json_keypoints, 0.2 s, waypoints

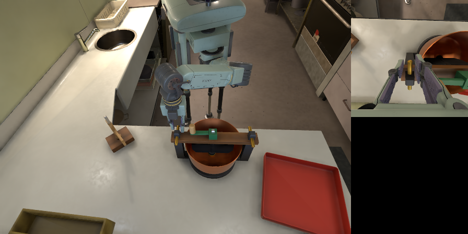R 672 -297 1083, 0 0 -100, 30 95 0, 28. Base. Camera 1110 -326 1672, -63 4 -77, 21 97 -12
{"arm": {"points": [672.3, -296.6, 1202.8, 665.1, -319.6, 1082.8, 679.3, -274.1, 1082.7]}, "base": [0.0, 0.0, 0.000]}

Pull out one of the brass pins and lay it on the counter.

{"arm": {"points": [672.4, -296.6, 1203.0, 668.2, -309.5, 1083.0, 676.1, -284.1, 1082.9]}, "base": [0.1, 0.0, 0.000]}
